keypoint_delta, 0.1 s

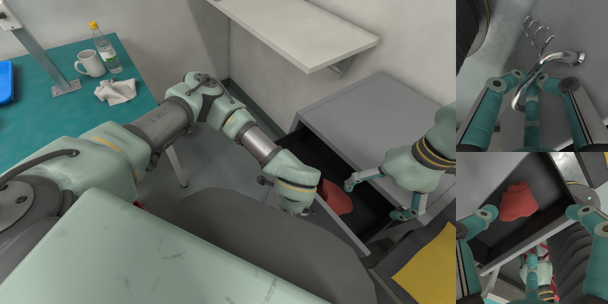R 344 434 184, 0 100 0, -62 0 -78, 100, tips 0 -58 147, 50 29 147, -50 29 147. L 196 588 214, 25 96 16, -5 -15 99, 0, tips 0 6 146, 5 -3 145, -5 -3 145. Base. Camera 1342, 0 83 56, 100 0 0

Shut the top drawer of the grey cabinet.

R551475470503501503498501496t500500500i500501500m500500500 L554498532508489545512504468t500473480i468518469m531518470 B500500500
